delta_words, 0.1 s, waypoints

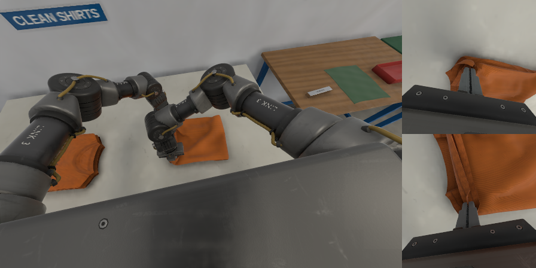R -134 680 236, -1 100 7, 99 0 14, 2. L -165 682 444, 17 99 3, 98 -17 14, 2. Base. Head -12 62. Camera 728, 0 88 47, 100 0 0

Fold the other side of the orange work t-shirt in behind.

R left 11 up 8 near 1 tipleft 1 close 1 L left 12 up 9 near 1 close 1 B500500500
